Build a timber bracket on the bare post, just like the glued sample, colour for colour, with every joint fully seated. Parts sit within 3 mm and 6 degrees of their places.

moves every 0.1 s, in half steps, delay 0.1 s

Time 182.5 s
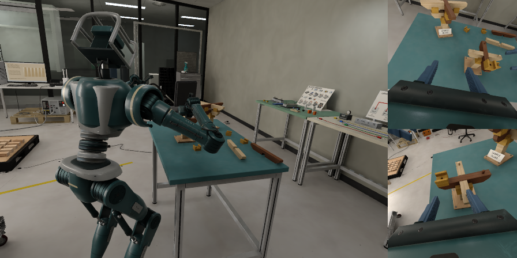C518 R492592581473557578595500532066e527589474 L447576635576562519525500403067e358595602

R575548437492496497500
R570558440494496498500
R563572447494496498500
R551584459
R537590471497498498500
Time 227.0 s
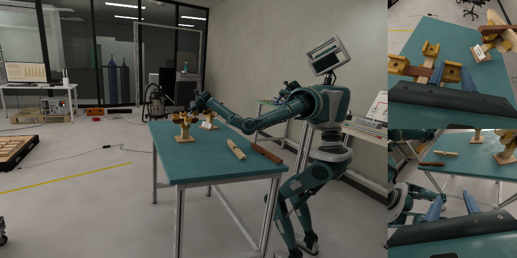C518 R671576668441558443431500572050e765585688 L508590612477560577596500529038e582589540

L502502501500498500500
hold
L500500500500500500500
hold
hold
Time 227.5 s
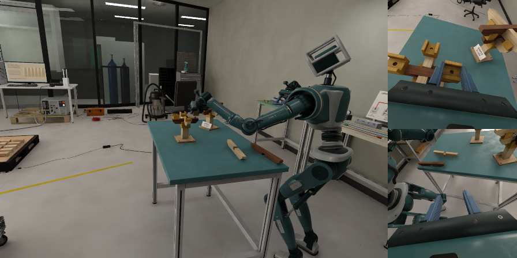C518 R671576668441558443431500572050e765585688 L508591612477560577596500529038e582589540

hold
L500502500
L499504502
L499508502
L499510502
L500512500
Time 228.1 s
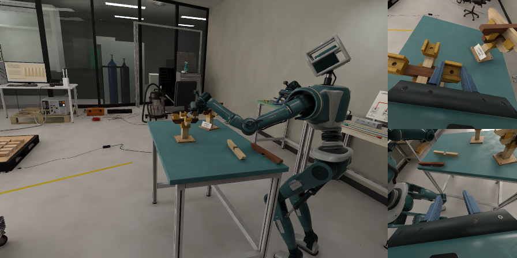C518 R671576668441558443431500572050e765585688 L508592612477560577596500529038e582589540

L500512500
L500510500
L500510500e504508505
L500512500
L500512500
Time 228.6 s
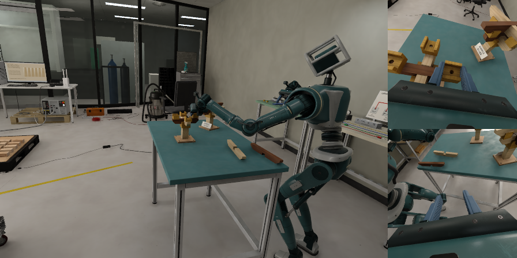C518 R671576668441558443431500572050e765585688 L508595612477560577596500529038e583591540

L498508499
hold
hold
hold
L500500500500500500515
hold
